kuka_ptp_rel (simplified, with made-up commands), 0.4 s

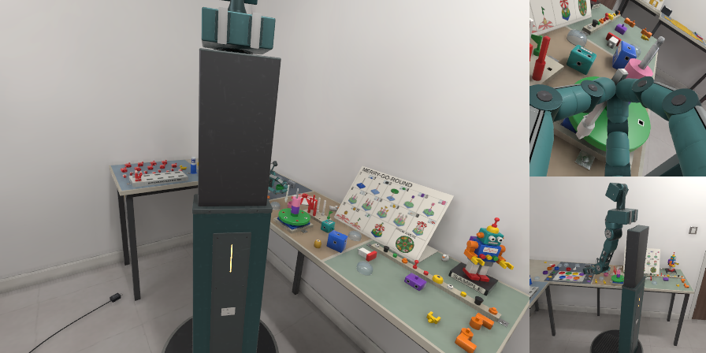R joints 17 15 54 -89 -85 -154, 275 -299 943, -80 -59 -9, -59 80 -4, 1, tips 0 -11 151, 6 4 152, -6 4 152. Torso joints 773. Base. Camera -863 81 1391, 92 -22 -32, -20 -98 9

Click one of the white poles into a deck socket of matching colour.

PTP_REL {A1 -0.13, A2 -0.85, A3 -1.24, A4 -0.60, A5 0.10, A6 -0.77}
GRIP(0.0)
